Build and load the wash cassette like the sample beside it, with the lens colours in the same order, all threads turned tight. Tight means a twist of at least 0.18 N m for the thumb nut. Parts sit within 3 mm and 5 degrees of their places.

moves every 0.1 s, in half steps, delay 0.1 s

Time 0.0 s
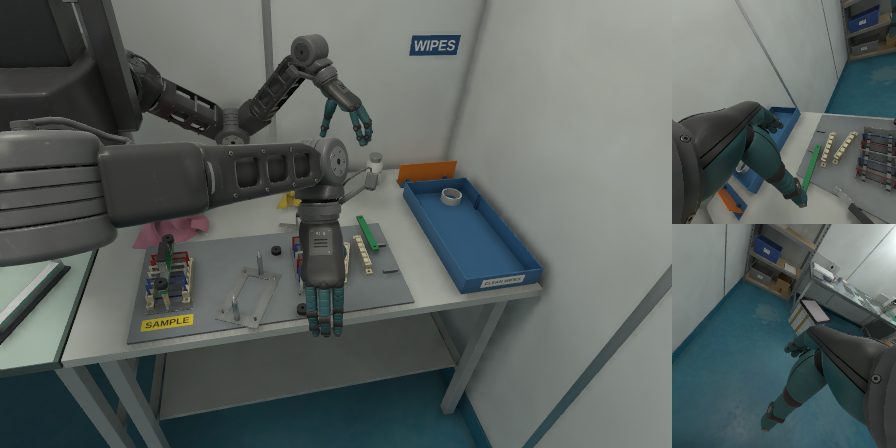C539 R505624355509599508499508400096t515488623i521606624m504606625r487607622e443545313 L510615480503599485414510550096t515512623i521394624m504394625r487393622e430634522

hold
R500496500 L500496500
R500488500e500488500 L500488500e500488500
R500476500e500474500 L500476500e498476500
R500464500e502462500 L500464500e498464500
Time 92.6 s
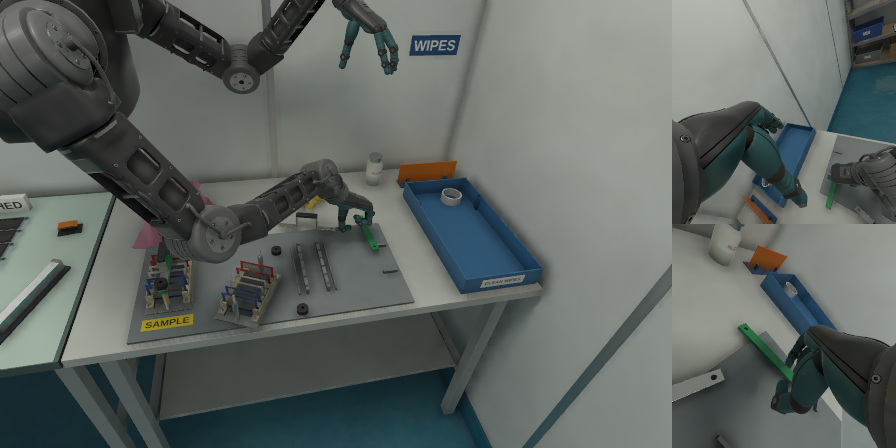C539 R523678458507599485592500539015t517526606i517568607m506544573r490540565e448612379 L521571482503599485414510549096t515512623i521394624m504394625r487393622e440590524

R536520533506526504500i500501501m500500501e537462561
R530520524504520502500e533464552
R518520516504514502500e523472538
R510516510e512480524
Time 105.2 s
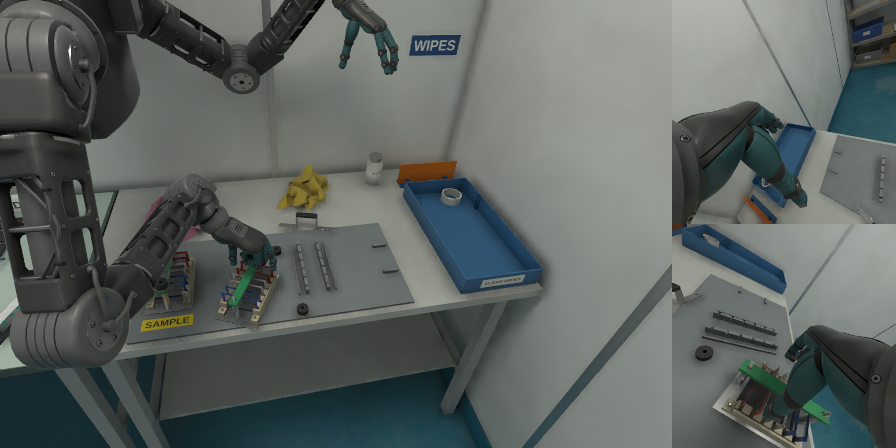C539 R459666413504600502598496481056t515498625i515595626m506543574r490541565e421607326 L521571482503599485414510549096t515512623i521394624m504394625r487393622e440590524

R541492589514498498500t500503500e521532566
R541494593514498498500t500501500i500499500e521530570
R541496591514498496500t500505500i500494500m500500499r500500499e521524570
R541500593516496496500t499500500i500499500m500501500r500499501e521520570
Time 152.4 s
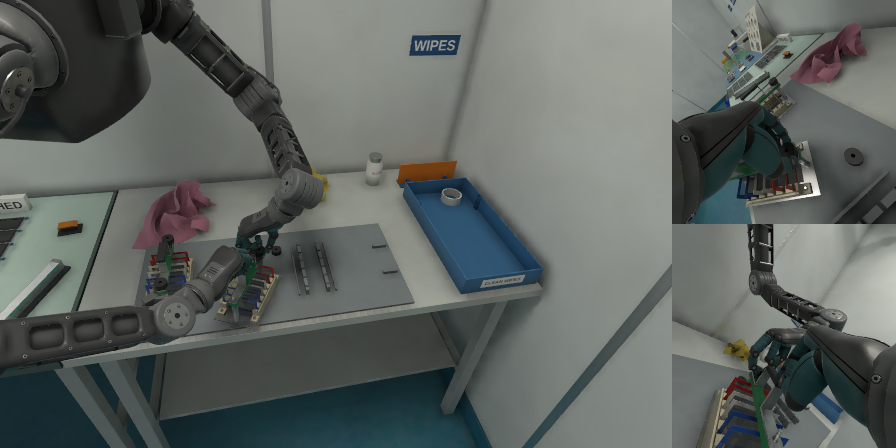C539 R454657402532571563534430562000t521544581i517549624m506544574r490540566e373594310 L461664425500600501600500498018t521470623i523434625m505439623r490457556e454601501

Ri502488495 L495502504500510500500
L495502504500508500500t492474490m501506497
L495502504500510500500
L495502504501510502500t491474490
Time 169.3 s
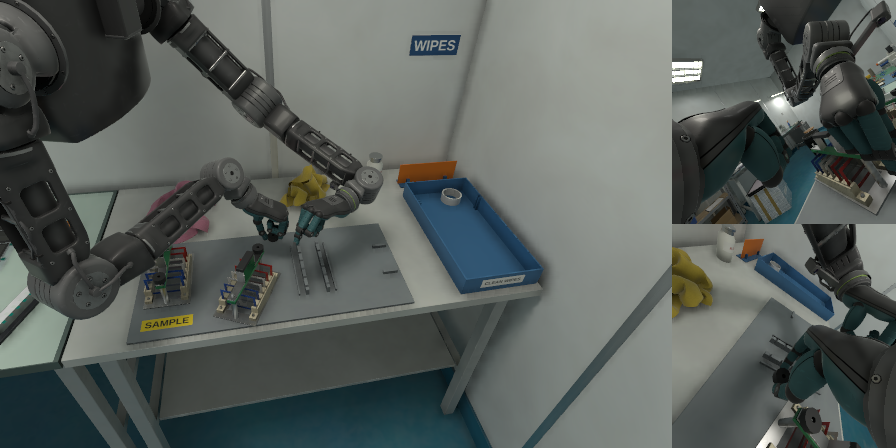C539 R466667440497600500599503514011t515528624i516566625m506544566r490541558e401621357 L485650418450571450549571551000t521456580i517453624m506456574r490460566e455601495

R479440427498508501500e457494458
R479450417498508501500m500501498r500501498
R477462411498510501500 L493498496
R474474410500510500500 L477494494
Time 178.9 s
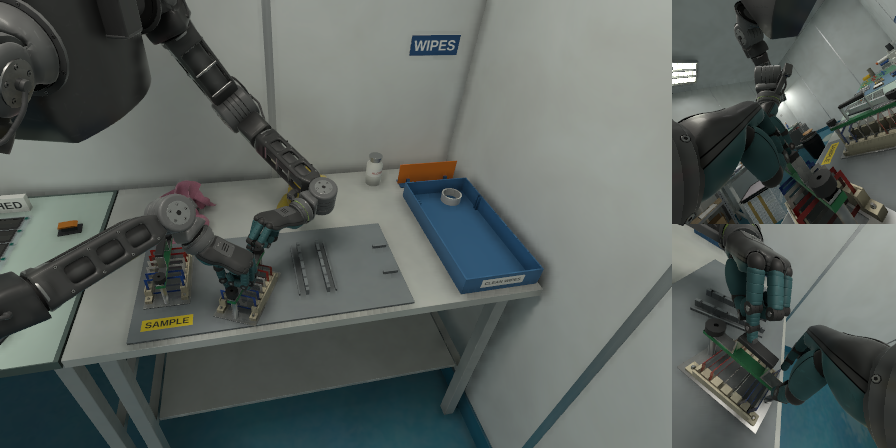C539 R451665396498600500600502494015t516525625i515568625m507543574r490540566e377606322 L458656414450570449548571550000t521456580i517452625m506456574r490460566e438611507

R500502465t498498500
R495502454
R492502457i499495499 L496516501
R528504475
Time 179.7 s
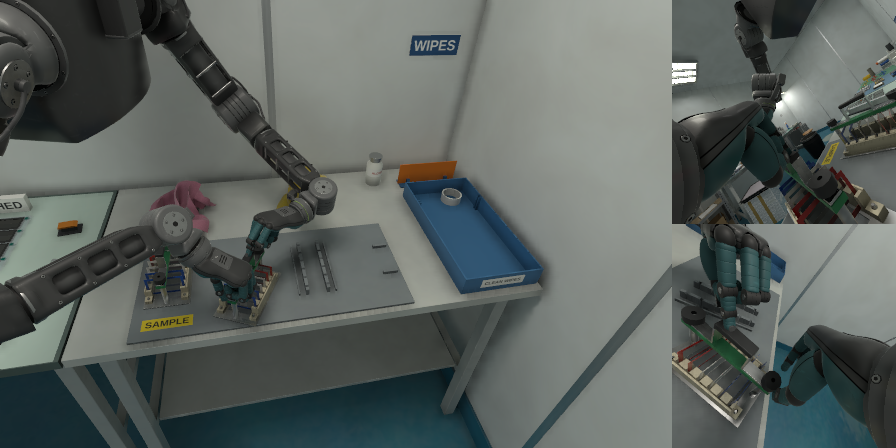C539 R453665388497600500600503494019t511521625i515567625m507543574r490540566e378602316 L458656414450570449548572550000t521456580i517453624m506456574r490460566e438611507

R505498540t507506499i500501500
R472498525t507510499 Li502513494
R449498502t503508499 Li503513494
R469500478t500501500
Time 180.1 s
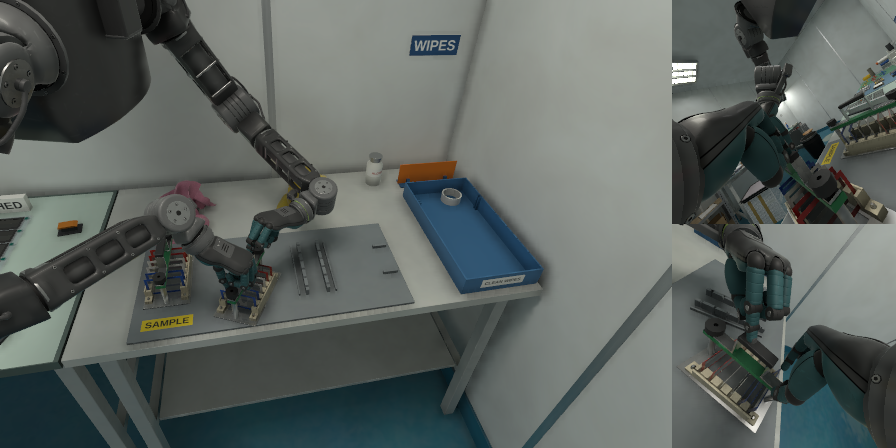C539 R451665396498600500600502494015t516525624i515568625m507543574r490540566e376606322 L458656414450570449548571551000t521456580i518451625m506456574r490460566e438611507

R498500465t498498500
R495502454 Li503514494
R492504457i499495499 Li503514494
R528504475i500492499 L496518501
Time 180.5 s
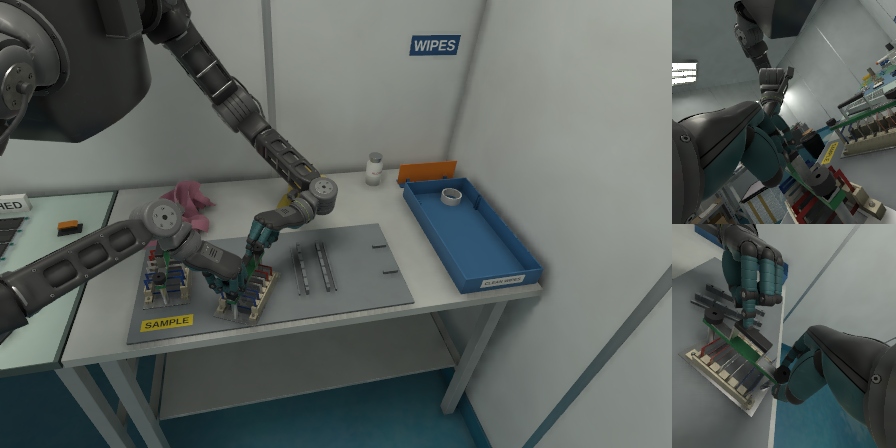C539 R447664390498600500600502494018t515526624i515574626m507543574r490540566e374600316 L458656414450570449548571551000t521456580i517450625m506456574r490460566e438611507

R552502500i500493499 Li502514494
R529500523i500499500 Li499515493
R496500538 Li498515493
R503500547t505504500
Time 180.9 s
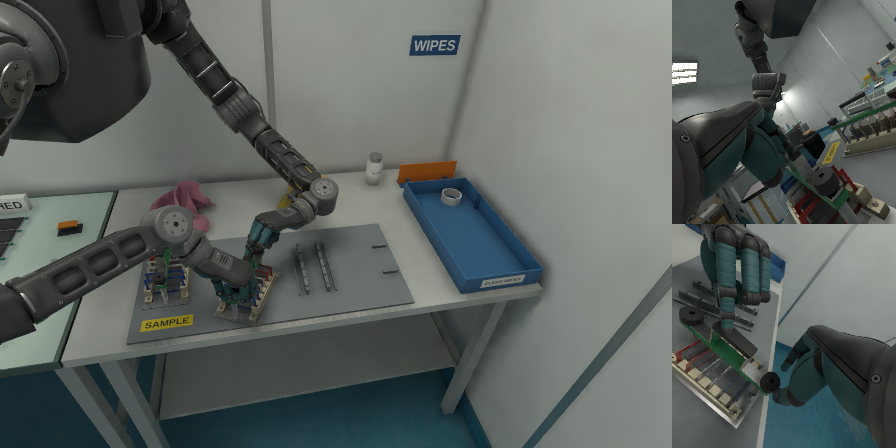C539 R453665388498600500600502494018t510522624i515567625m507543574r490540566e378602316 L459656414450570449548572551000t521456580i520450625m506456574r490460566e438611507

R504498543t508506500i500501500 Li502514494
R472498525t508509500
R448498500 Li503514494
R469500478t500501500 Li503516493
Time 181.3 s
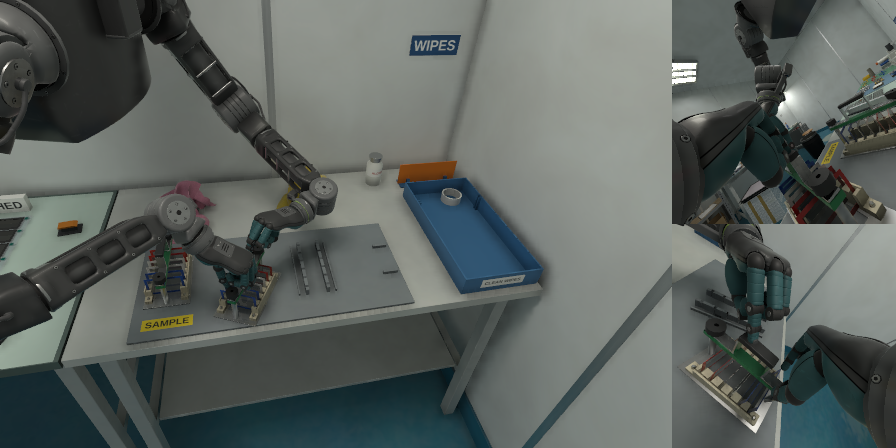C539 R451665396498600500600502494015t516525624i515568625m507543574r490540566e377606321 L458656414450570449548571551000t521456580i517449625m506456574r490460566e438611507

R498500463t498499500 Li503517493
R495502454t498498500i499498500 L496518501
R494504456i499495500 Li503517493
R526504476i499492499 Li503518492
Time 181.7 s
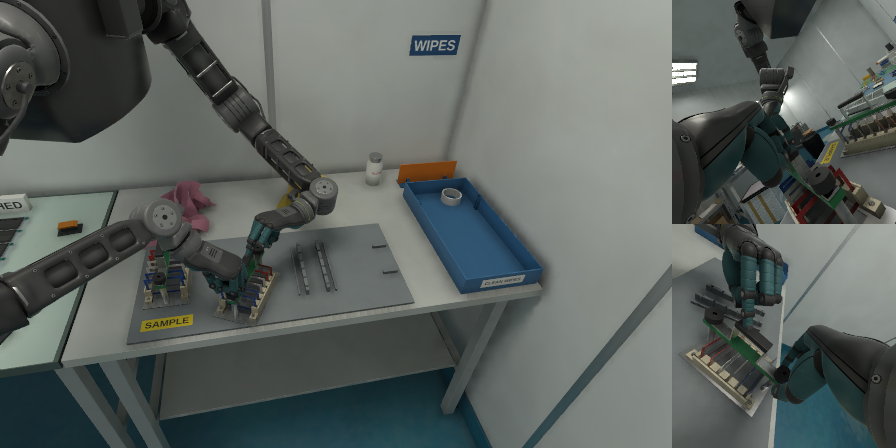C539 R447664390498600500600502494017t516526624i515574626m507543574r490540566e375600315 L458656414450570449548572550000t521456580i518450625m506456574r490460566e438611507

R552502500i500493499
R529498521i500499500e510528526
R500498535e495528535
R507500546t504506499 L497518503
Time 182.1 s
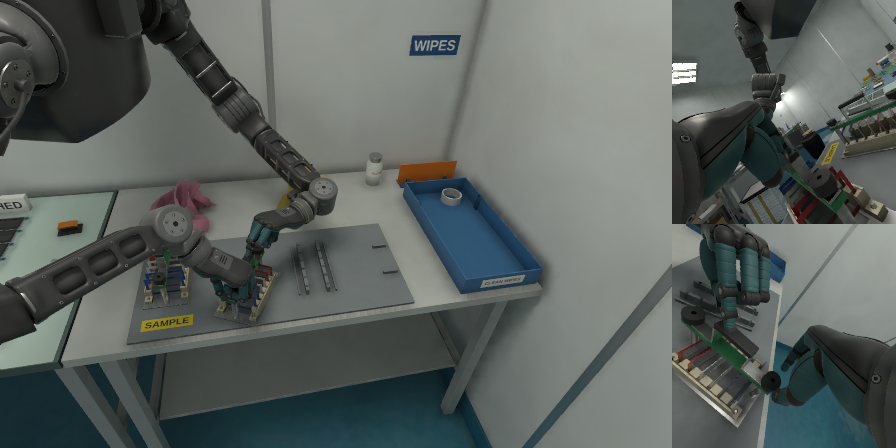C539 R453665388497600500600502494019t512520625i515567625m507543574r490540566e378602316 L458656414450570449548572550000t521456580i517452625m506456574r490460566e438611507

R506498542t506507500i500501500
R470498525t506510499
R446500501t503508499
R469500478t500501500
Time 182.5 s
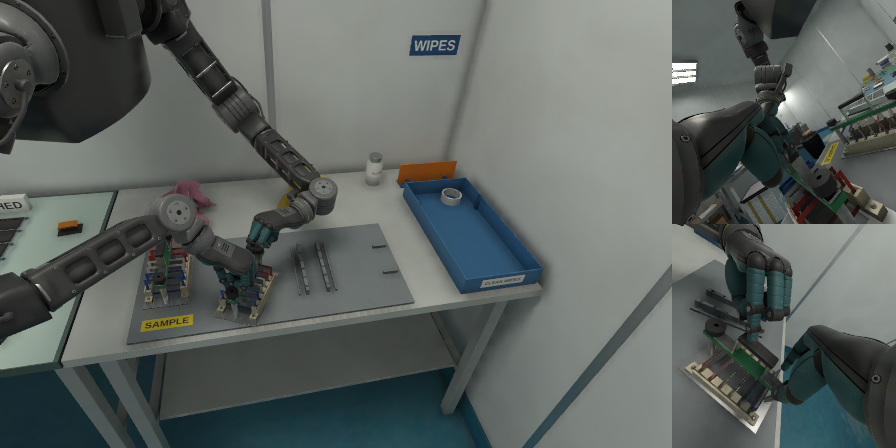C539 R451665396498600500600502494015t516526624i515568626m507543574r490540566e377606322 L458656414450570449548572550000t521456580i517451625m506456574r490460566e438611507

R500500465t499498500 Li504517493
R495502454i499497499
R479502456t499498500i499495499
R481502478i500492498 Li503516493
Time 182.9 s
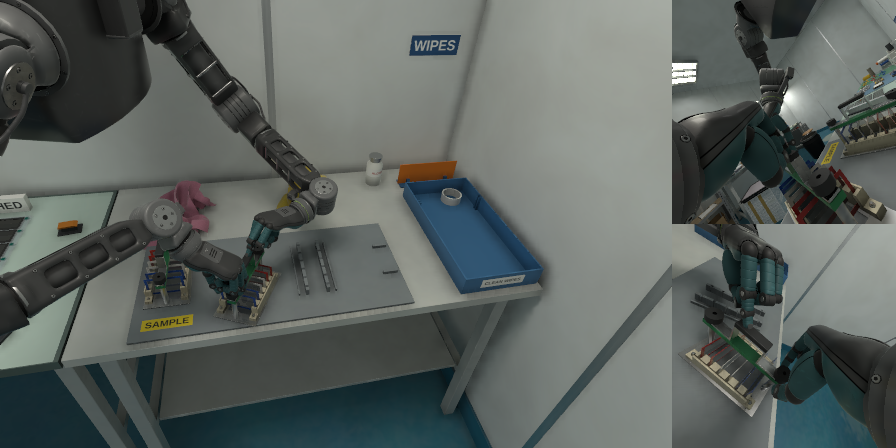C539 R447664390498600500600502494017t516526624i515574626m507543574r490540566e375600315 L458656414450570449548572550000t521456580i517452625m506456574r490460566e438611507

Ri500491498 L497518505i503515493
Ri501493499
hold
R511500501
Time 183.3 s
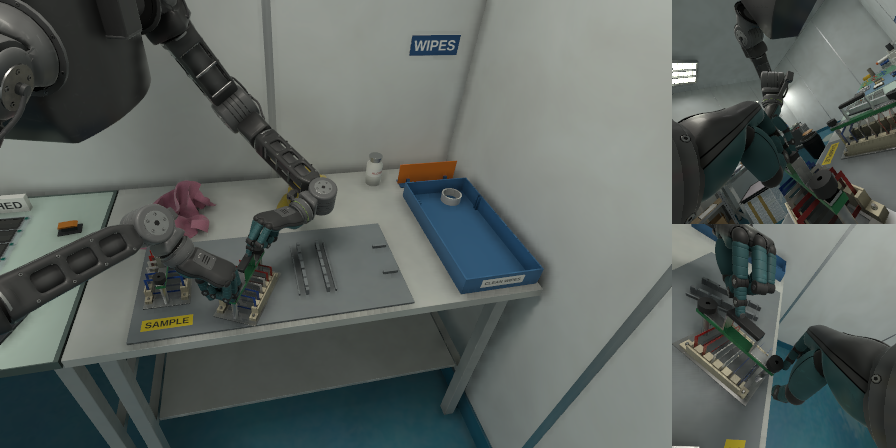C539 R445665387498600500600502494016t515525624i514569625m507543574r490540566e374597313 L458656414450570449548572550000t521456580i517453624m506456574r490460566e438611507

R544502500
R556502507 Li503515493
R527500523i500501500
R500498537i500503501
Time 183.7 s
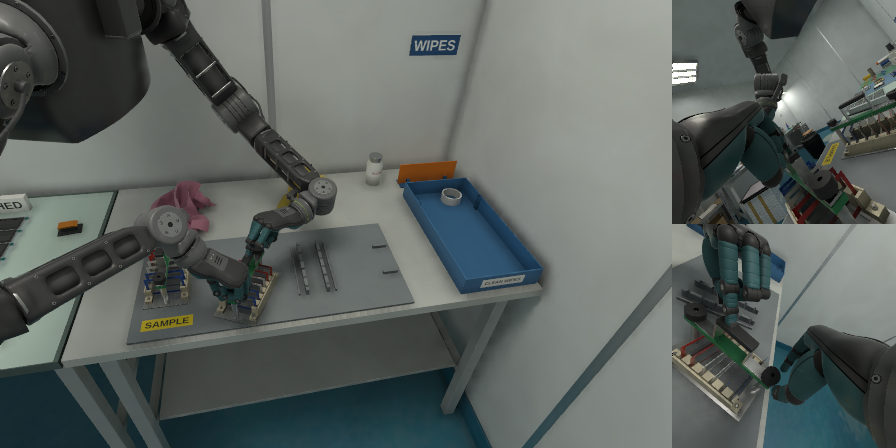C539 R452665387498600500600502494015t514523624i515565625m507543574r490540566e378600315 L458656414450570449548571550000t521456580i517453624m506456574r490460566e438611507

R506500544t505505500i500503501
R503500541t507507500 Li503514494
R470498525t506510499
R446498501
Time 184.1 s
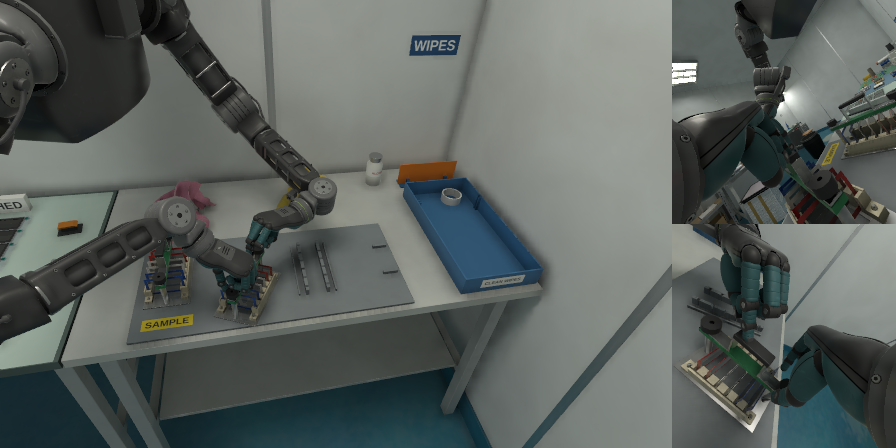C539 R453665395498600500600502494018t515522625i515567626m507543574r490540566e379606321 L458656414450570449548571551000t521456580i517452625m506456574r490460566e438611507

R469500478t499500500 Li503515494
R500502463
R495502454 Li503513494
R493502454t499499500 Li503515494
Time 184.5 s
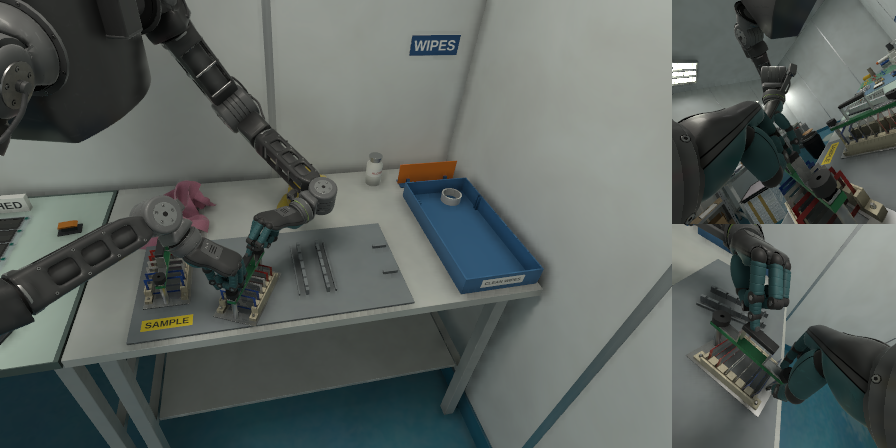C539 R448664393498600501600502494016t516526624i516572626m507543574r490540566e376602317 L458656414450570449548571551000t521456580i517452625m506456574r490460566e438611507

R526504474i499492498e512496492 L497518503
R550502500i500493498 Li503514494
R529500523i500499500 Li503512495
R502500537 L497518503i502512495
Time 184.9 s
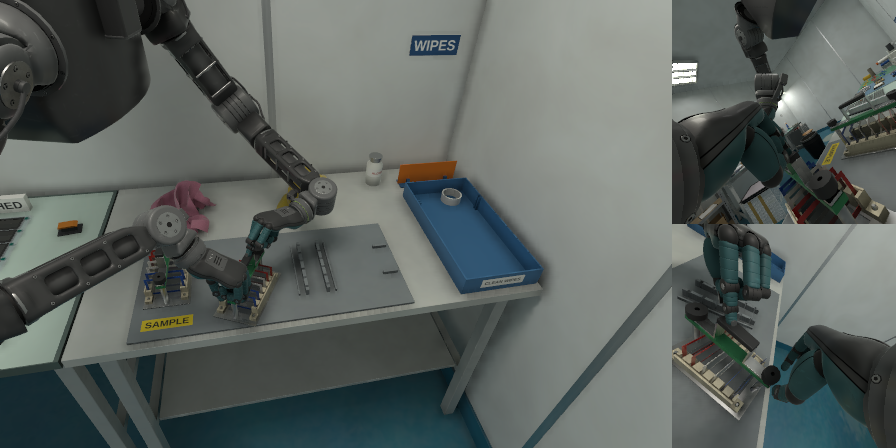C539 R452665387498600500600502494016t514524624i515567625m507543574r490540566e378600314 L458656414450570449548572550000t521456580i517453624m506456574r490460566e438611507

R507500546t505504500
R504498543t508506500 L497518505
R470498525t508510499
R447500503
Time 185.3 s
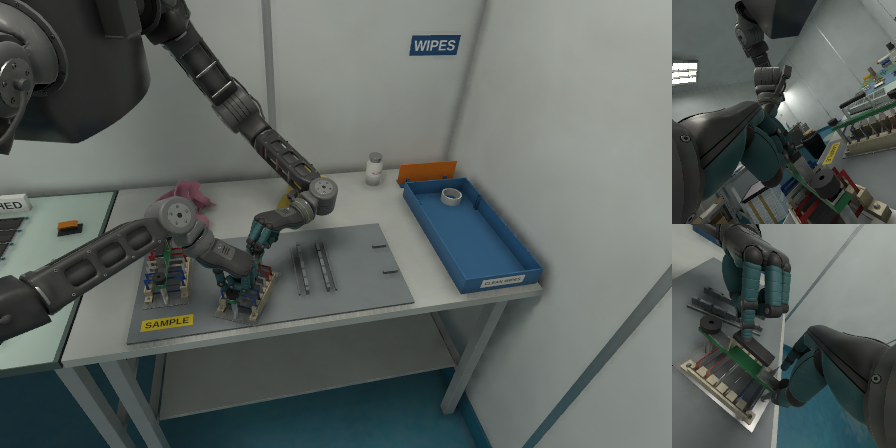C539 R453665395498600500600502494020t514521625i515568626m507543574r490540566e379606321 L459656413450570449548571551000t521456580i522453625m506456574r490460566e438611507

R467502480t500501500 Li497512495
R498500465t498498500
R493502454 Li496511495
R491504459 Li494510495
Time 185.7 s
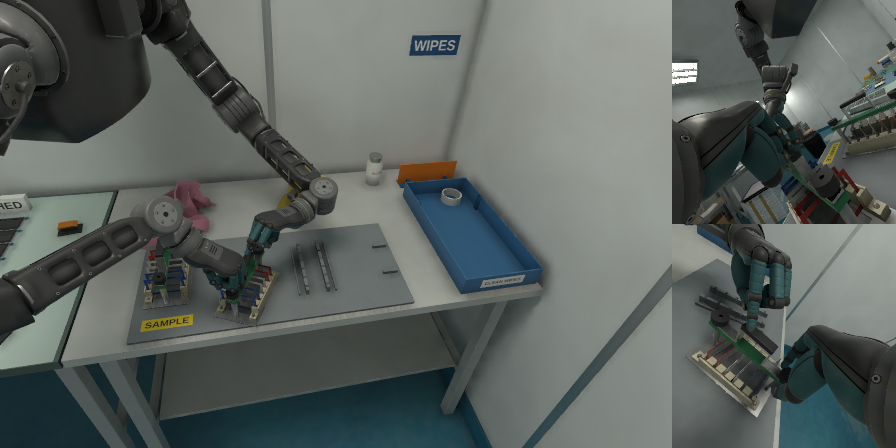C539 R448664393498600501600502494016t517527624i516572626m507543574r490540566e376602317 L459656414451570448548571551000t521456580i525453624m506456574r490460566e438611507

R525504478i499493498
R550502500i500493498
R530498519i500498499 Li503513494
R502498535t500502500i500501501 Li502511495
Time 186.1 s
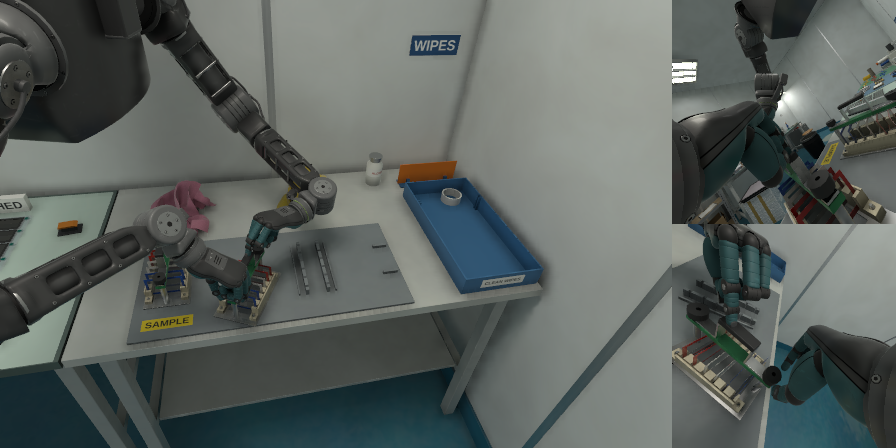C539 R452665387498600500600502494017t515523624i515567625m507543574r490540566e379600314 L458656414450570449548571551000t521456580i517452625m506456574r490460566e437611507

R506500544t503506500
R505498540t505507500 Li501510496
R471498523t505509500e477506515 Li501509496
R446500501
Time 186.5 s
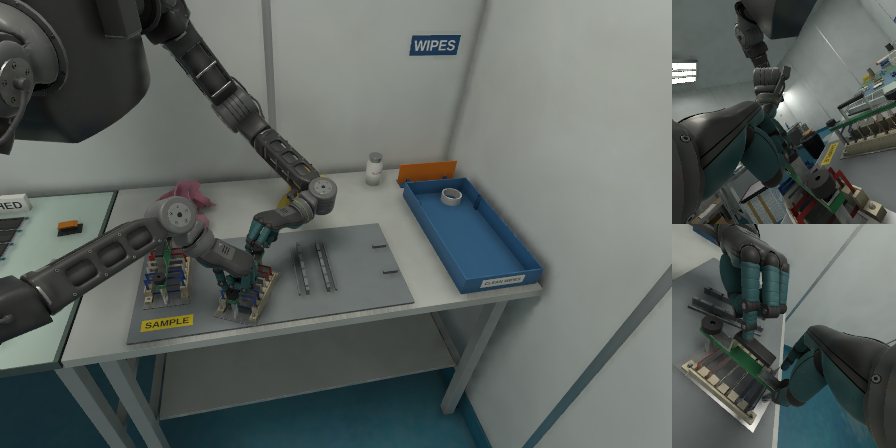C539 R453665395498600500600502494018t514522625i515569626m507543574r490540566e380606321 L458656414450570449548571551000t521456580i517451625m506456574r490460566e438611507

R469500478t500500499 Li502512495
R500500463t499498500 L498518499i501510496
R495502454
R487502454498496501500i499496499 Li501512496
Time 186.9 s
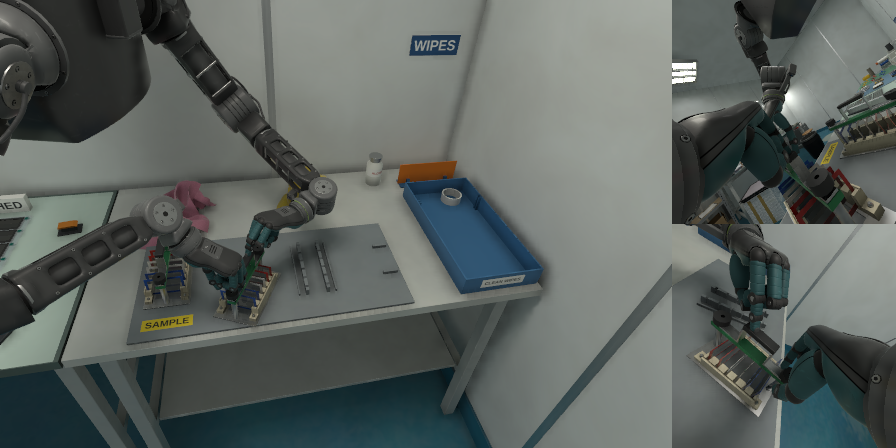C539 R447665393498600501600502494016t516527624i516572626m507543574r490540566e376602317 L458656415450570449548571551000t521456580i517449625m506456574r490460566e437611507

R504504470499484502500i500491498 Li501513495
R521504492501472502500i500490498e524482475 L498518499i502514495
R516502506502472499500i500493499e529486479 Li504516494
R502500514501476498500i500499500e562478468
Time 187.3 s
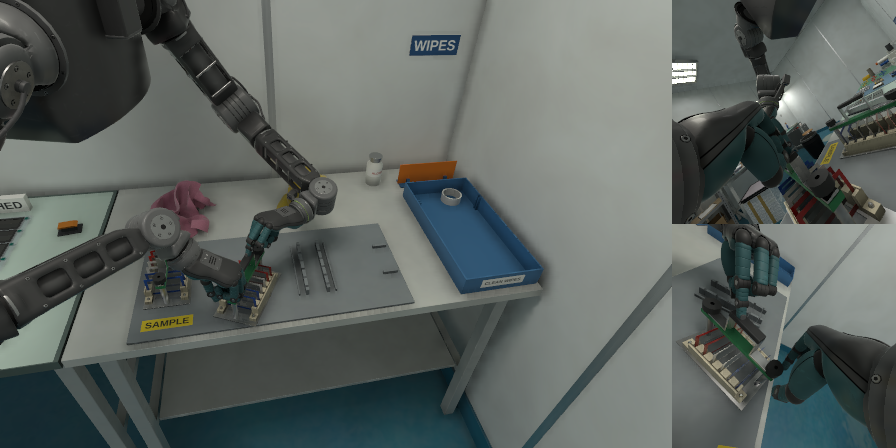C539 R449665387497600500600503506015t515525625i515568625m507543574r490540566e378596310 L458656414450570449548571550000t521456580i517450625m506456574r490460566e438611507

R496502516501480496500i500501501e596466458 Li504516493
R495504505499488498500e584464468
L497518503i503513494
R495502497501498502500
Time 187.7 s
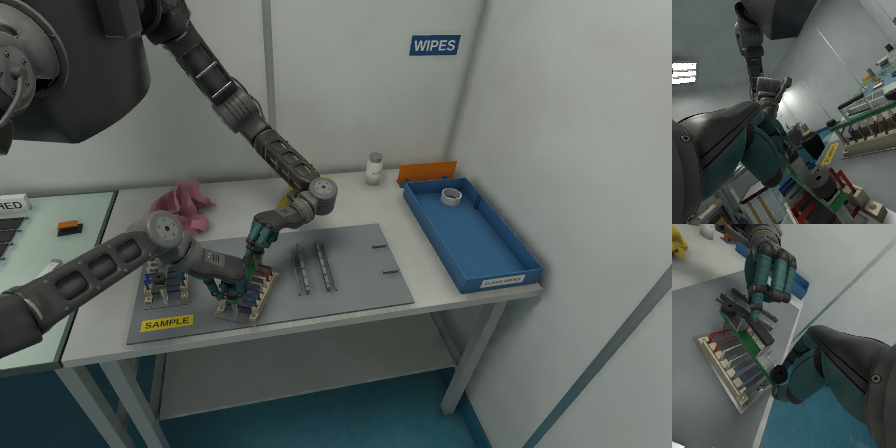C539 R449665389500600500598500519016t515525625i514570626m507543574r490540566e394590303 L458656414450570449548572550000t521456580i517452625m506456574r490460566e438611507

Ri501498499
Ri501497499 Li504515493
Ri501496499 Li504516493
Ri500498500 Li504515494
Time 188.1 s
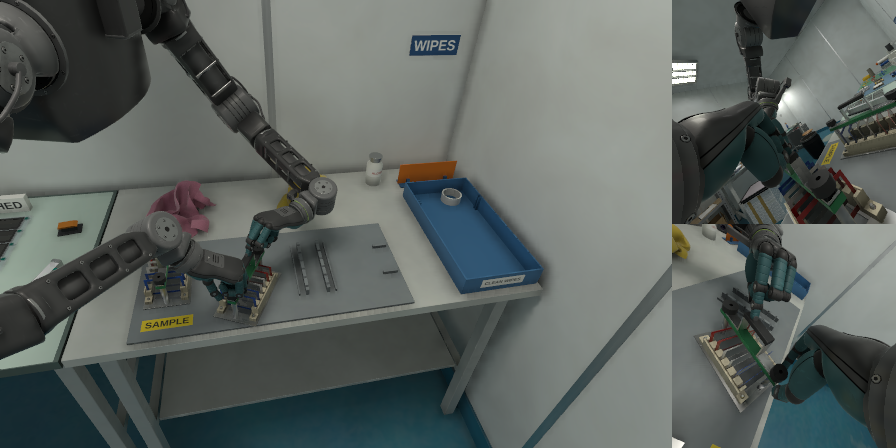C539 R449665389499600500598501520016t515525625i515570626m507543574r490540566e395589302 L458656414450570449548572550000t521456580i517452624m506456574r490460566e437611507

Rt500498500i500500501m499500501 Li504516493
Rt500490502i501510502m499501513 Li504515494
Rt500477501i503521501m498517537 Li503513494
Rt500470499i506528499m498541547
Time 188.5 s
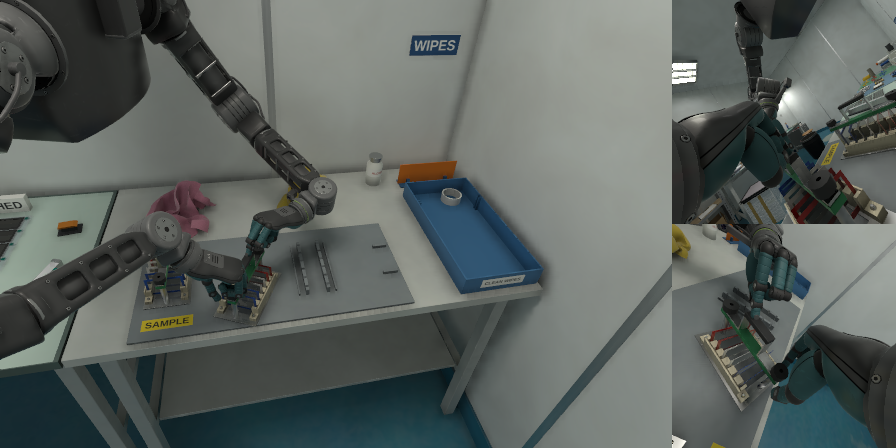C539 R449666389499600500598501520025t515519626i516577627m506543582r490540566e395589302 L458656414450570449548572550000t521456580i517453624m506456574r490460566e437611507

Rt500473497i504523497m499555534
Ri506514497m502546514
Rm502537508 Li504515494
Rm502518499
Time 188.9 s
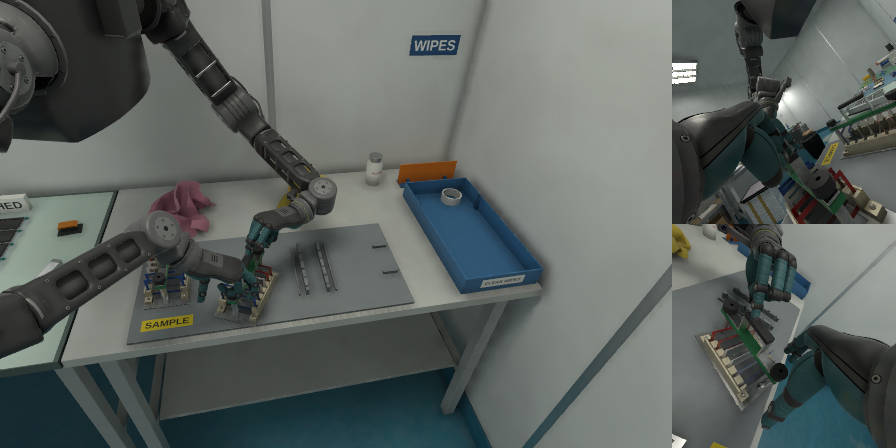C539 R449665389499600500598501520096t515489623i522604625m505598626r490540566e395589302 L458656414450570449548572550000t521456580i517452624m506456574r490460566e437611507

Rm500506500 Li503515494
Rm500502500 Li503513495
Rt500502500i500499500m500498500
R501500502t500516501i500488501m500487500
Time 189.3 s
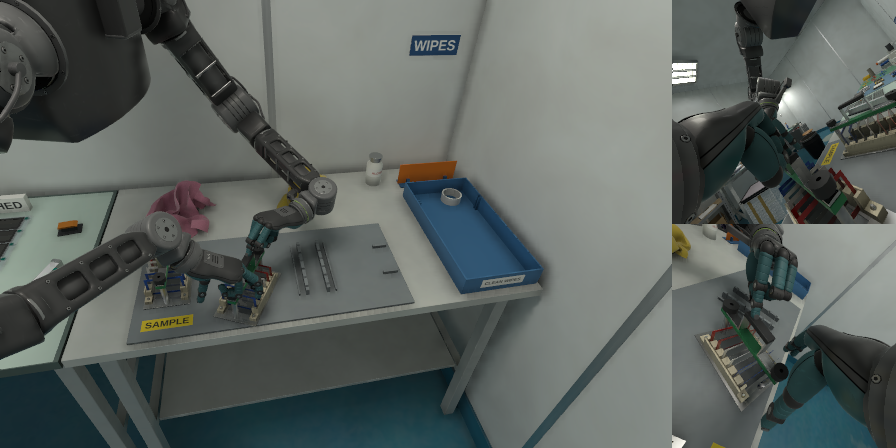C539 R449666389499600500598501520096t515488623i524606624m506607625r490540566e395589302 L458656414450570449548572550000t521456580i517453624m506456574r490460566e438611507

R501500504500502500500i500487501
R502498516t500514500m500488500e476526519
R504496520502504501500t500513500i500491499m500488500e427546542
R501500504501510502500t500515500i500489500m500488500e395548555
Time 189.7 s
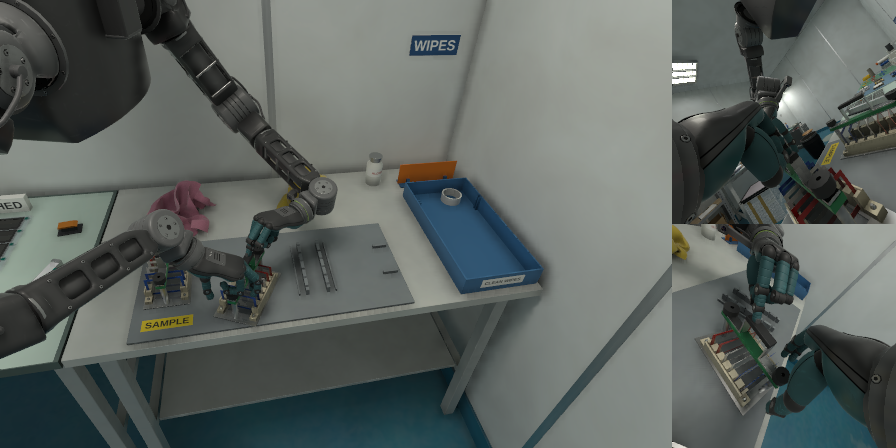C539 R449665391499600501598501519071t515506624i524592626m506593625r490540566e393591304 L458656414450570449548572550000t521456580i517452624m506456574r490460566e437611507

R499504490496510501500t500515500i500489500m500488500e412532548
R502502493t500505500i500488500m500488500e449518533
R504500499500502500500t500502500i500489500m500489500e478510517
Rt500501500i500495500m500495500e493504506
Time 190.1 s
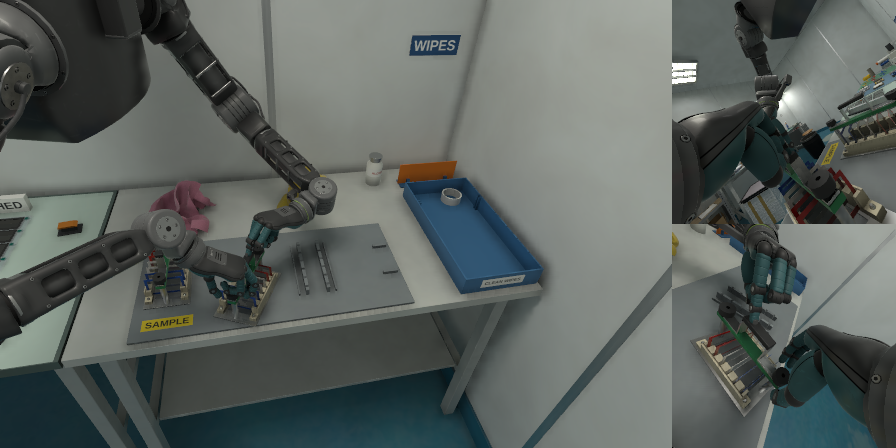C539 R450665391498600500599502514042t515519624i524577626m506577625r490540566e376599313 L458656414450570449548572551000t521456580i517452625m506456574r490460566e438611507

Rt500502500i500496500m500496500
Rt500499500i500499500m500499500
Rt500503499i500496499m500497499
Rt500499500i500499500m500499500
Rt500504500i500498500m500498500
Rt501508499i500497499m500497499r500500497
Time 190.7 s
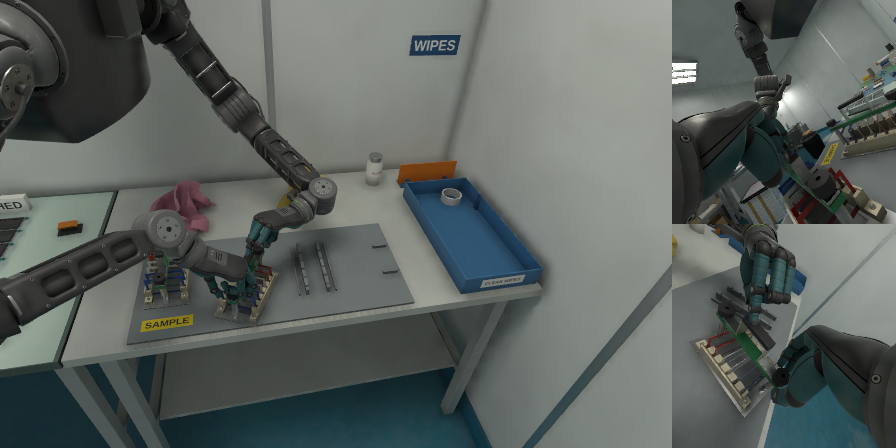C539 R450665391498600500599502514034t515521624i524570625m506571625r490540566e375599314 L458656414450570449548572551000t521456580i517452624m506456574r490460566e438611507

Rt500500501i500501500m500501500r500500501
Rt500498500r500500501
Rt499503501i500497501m500497501
Rt500505500i500496500
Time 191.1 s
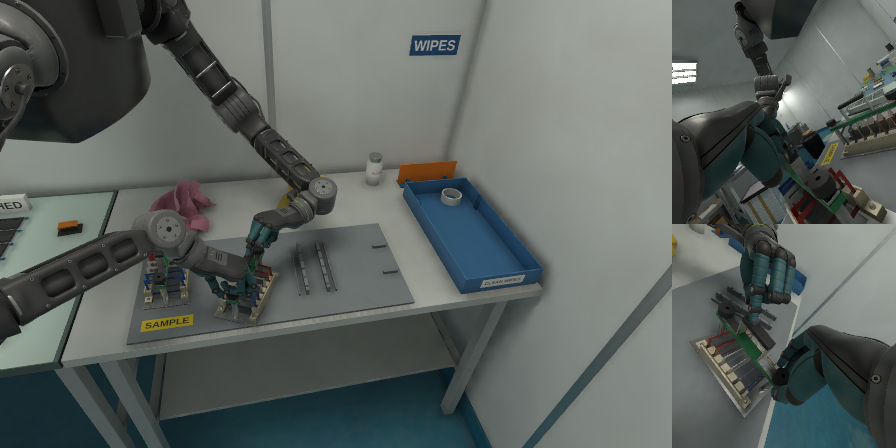C539 R450665391498600500599502514032t515523624i524570625m506571625r490540566e375599314 L458656414450570449548572551000t521456580i517452624m506456574r490460566e438611507

Rt500505500i500495500m500495500
Rt500505500i500494500m500495500
Rt500501500m500495500
Rt500507498i499497499m500497499
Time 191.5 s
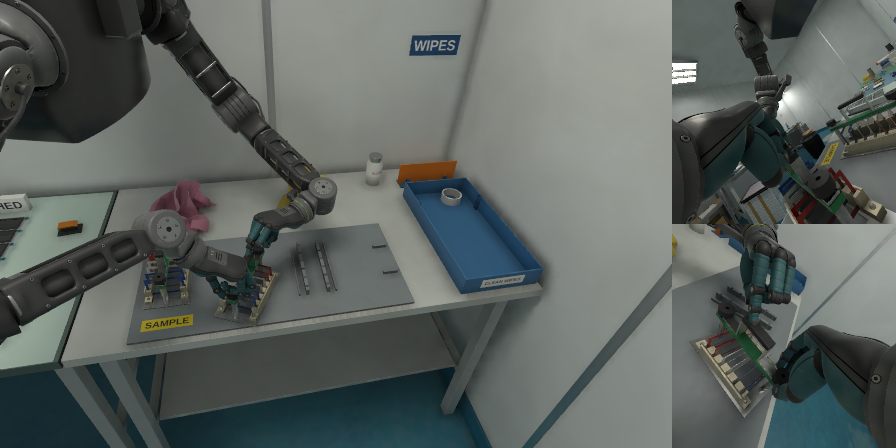C539 R450665391498600500599502514023t515527625i524566626m506566626r490540566e375599314 L458656414450570449548572551000t521456580i517452624m506456574r490460566e438611507

Rt502519494i499493497m500493496r500500498
Rt503530489i498488495m499488494r500500497
R500500500500502500500t503531488i498486495m499486494
R500498500500512500500i498485495m499485494r500500497
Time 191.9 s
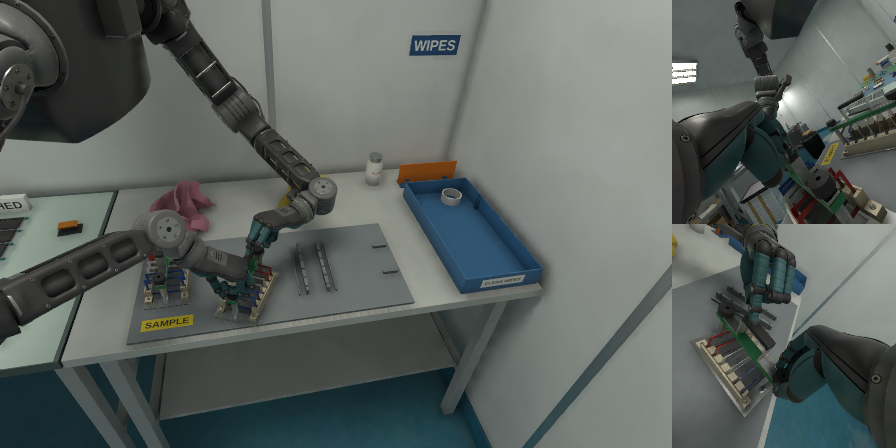C539 R450666391498600500599502514020t515529624i524564625m506565625r490540564e375599314 L458656414450570449548572551000t521456580i517452624m506456574r490460566e437611507

R501498498501522502500r500500497
R501498498501528502500
R499498498500528500500r500501497
R499500498500524500500 Li503513494
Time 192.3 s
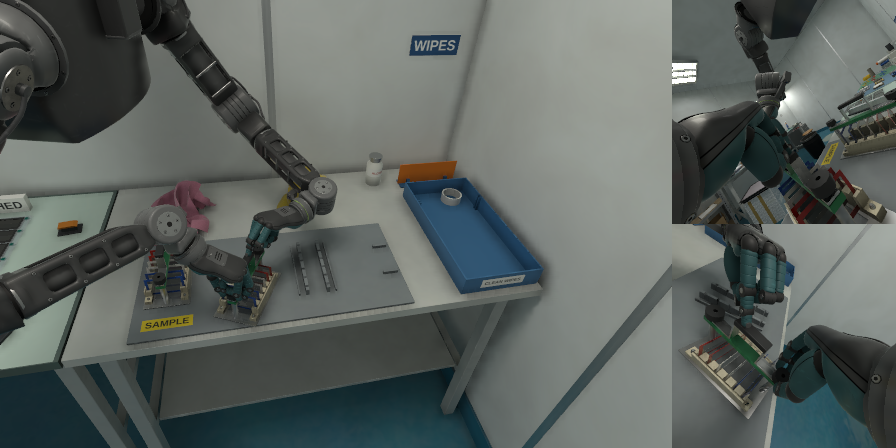C539 R450666391497600501600503497019t514530624i525564625m505564625r490540560e372602318 L458656414450570449548572551000t521456580i517452625m506456574r490460566e438611507

R501500498500522500500
R501498498500522500500t505530488r500501497
R499498498498522501500 Li503514493
R499500498498522501500
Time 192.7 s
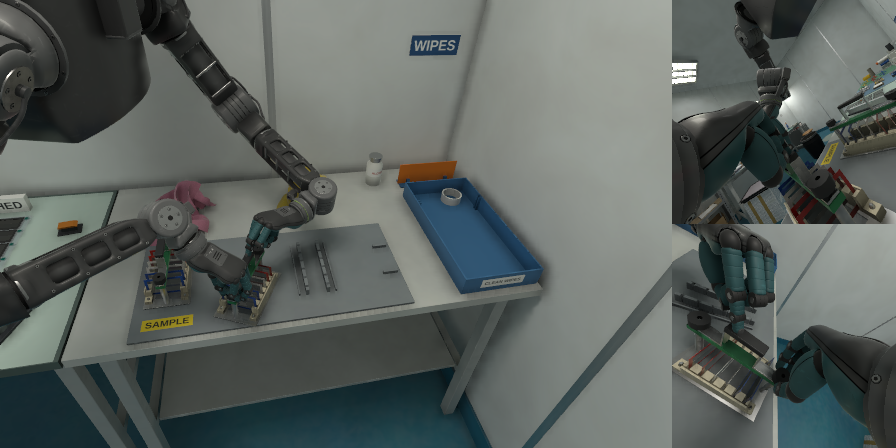C539 R450666391497600501598503481019t514530624i525563625m505564625r490542557e369605325 L458656414450570449548571551000t521456580i517451625m506456574r490460566e438611507

R499500498500522500500 Li503514494
R499498496500520500500
R499498496500520500500 Li503515494
R499500498500522500500
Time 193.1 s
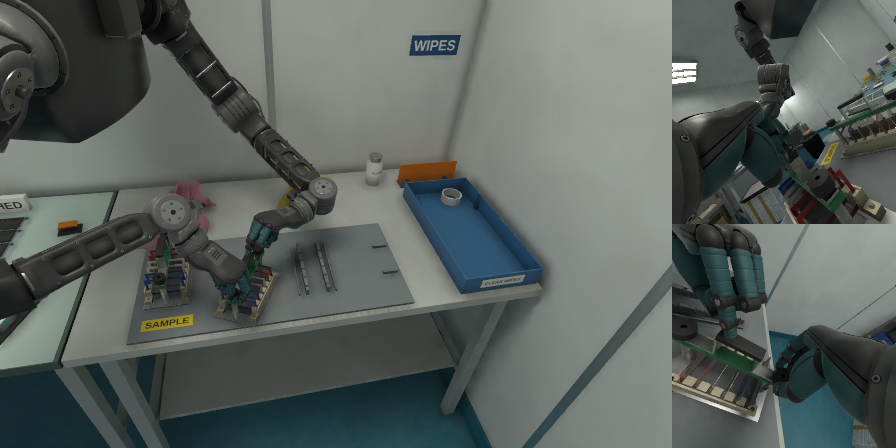C539 R450666391498600501594503465019t515530624i525564625m505563625r490542556e367608331 L458656414450570449548571551000t521456580i517451625m506456574r490460566e437611507

R499500498500522500500
R499498496500522500500
R499498496500520500500
R499500498500520500500
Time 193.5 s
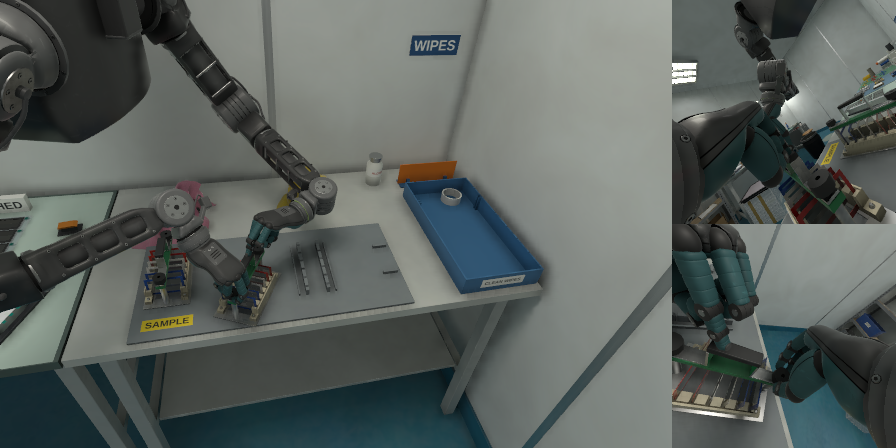C539 R450666391498600502587503450019t515530624i525564625m505563625r490542556e365610337 L458656414450570449548571551000t521456580i517452625m506456574r490460566e438611507

R499500496500522500500
R499498496500522500500
R499500498500518500500i496485495m500487495r500501500
R499500496498512501500
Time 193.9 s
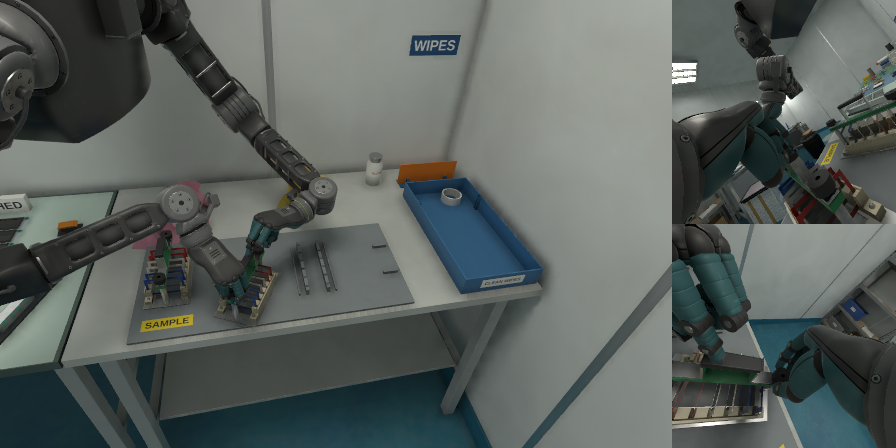C539 R450666391499600502578503437019t515530624i525563625m505563625r490542556e364612343 L458656414450570449548571551000t521456580i517452625m506456574r490460566e438611507

hold
Li503515493
hold
R499500498
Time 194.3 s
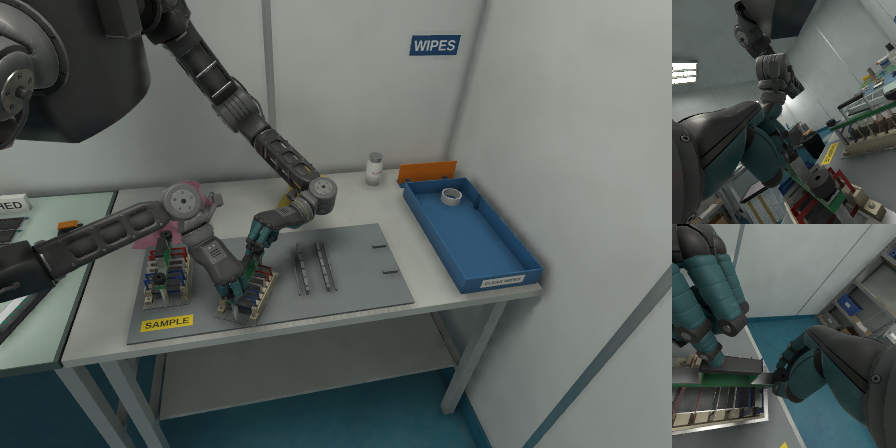C539 R450666391499600502576502435019t516529624i523564625m505563625r490543556e364613346 L458656414450570449548571551000t521456580i517452625m506456574r490460566e437611507

Li504516493
Li503515493
Li504516493
hold
Li504517493
Rt502530488m500488494 Li504516493
hold
Rt501527490i498486495m500489495 Li503514494
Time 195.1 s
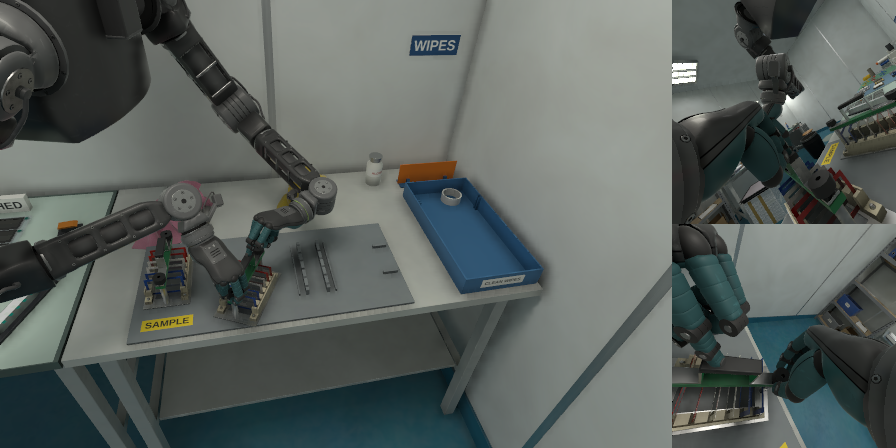C539 R450666391499600502576502435019t516529624i523564625m505563625r490543556e364613346 L458656414450570449548572550000t521456580i517453624m506456574r490460566e437611507

R499500498t500513496i499494498m500495498 Li503515493
Rt500499500i500501500m500501500
Rt500498500i500503500m500502500
Rt501496500i500505500m500504500 Li503515493
Rt500494500i500508500m500508500r500499503
Rt499494499i500505500m501506500r500498506
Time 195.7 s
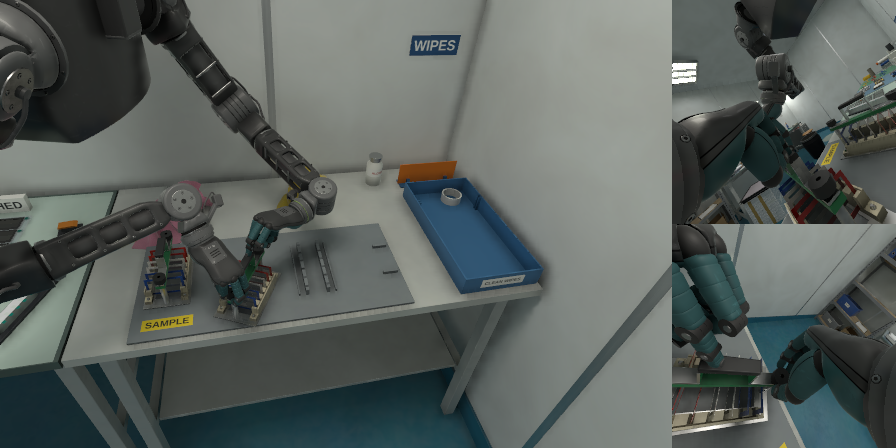C539 R450666391498600501576502435027t516525624i523568625m505566625r490543556e364613346 L458656414450570449548572550000t521456580i517453624m506456574r490460566e437611507

Rt499497500r500497507
Rr500499506
R498500501500496500500t500501500
R500500500500490500500t500501500r500500502
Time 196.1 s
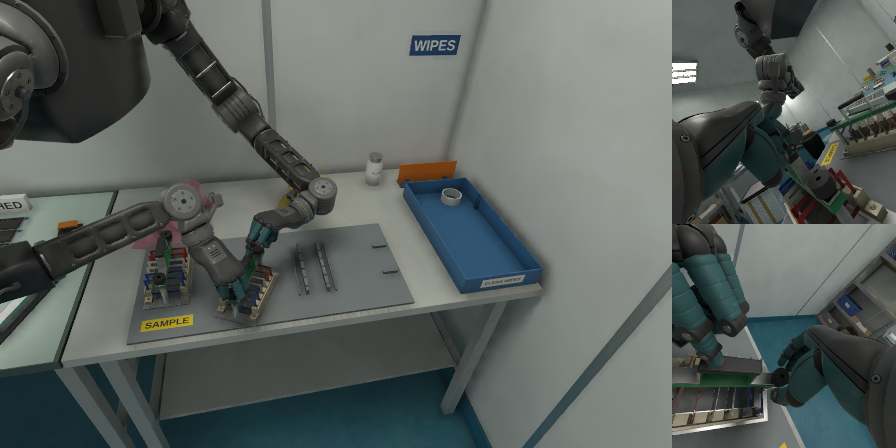C539 R450666391498600501576502435036t515521624i523572625m506571625r490540564e364613346 L458656414450570449548572550000t521456580i517453624m506456574r490460566e437611507

R499500498500484500500
R499498498500480500500r500500501
R498500501501474502500r500500501
R500500500500470500500 Li503515494
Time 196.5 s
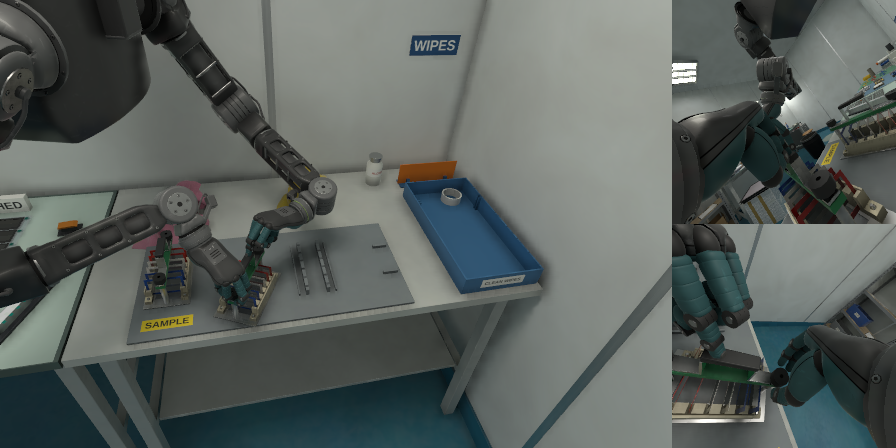C539 R450665391498600501584502445035t515522624i523572625m506571625r490540566e364612341 L458656414450570449548572550000t521456580i517453624m506456574r490460566e437611507

R500500500500468500500
R498500501500466500500
R500500500500466500500 Li503513495
R499500498500466500500
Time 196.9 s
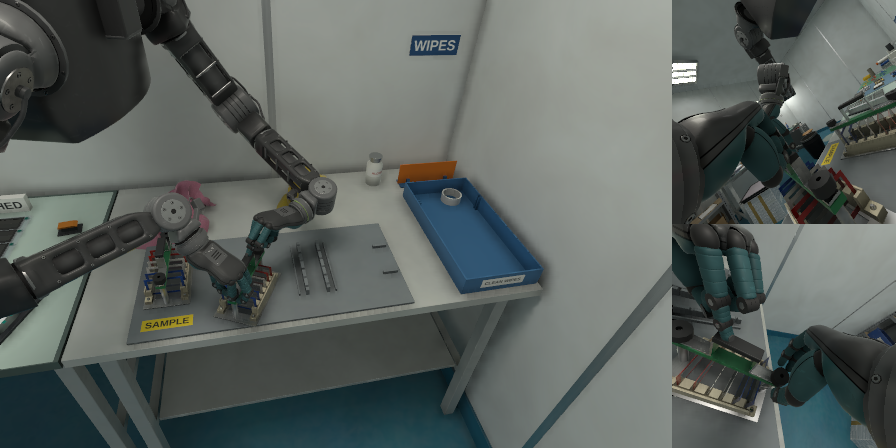C539 R450665391498600501595503468035t515522624i523572625m506571625r490540566e367609332 L458656414450570449548572550000t521456580i517453624m506456574r490460566e437611507

R500500500500468500500
R500500500500468500500
R500500500500468500500
R498500499500468500500
